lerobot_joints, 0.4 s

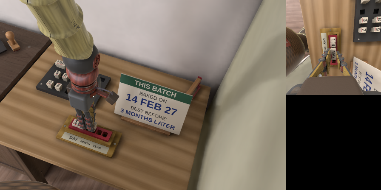R joints 20 8 37 116 0 21 -89, 401 -135 80, -2 1 -100, 93 -37 -2, 19. Torso joints 250. Camera -30 -222 785, 60 -10 -79, -5 -100 8
{"j1.pos": 20.2, "j2.pos": 7.5, "j3.pos": 36.9, "j4.pos": 115.6, "j5.pos": 0.2, "j6.pos": 20.8, "j7.pos": -88.7, "grip.pos": 15, "t1.pos": 249.6}

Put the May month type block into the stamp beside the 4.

{"j1.pos": 20.1, "j2.pos": 8.4, "j3.pos": 37.6, "j4.pos": 115.2, "j5.pos": 0.2, "j6.pos": 19.6, "j7.pos": -88.6, "grip.pos": 0, "t1.pos": 249.6}
